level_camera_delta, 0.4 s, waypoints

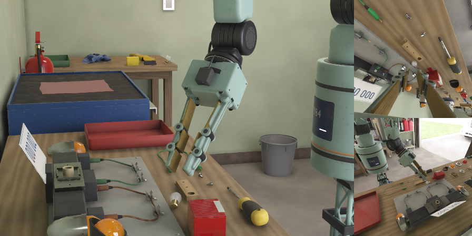R 14 349 1059, -37 73 -57, 84 0 -54, 30. Camera 434, 0 23 97, 100 0 0

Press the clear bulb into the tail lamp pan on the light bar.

R489552479499501500500
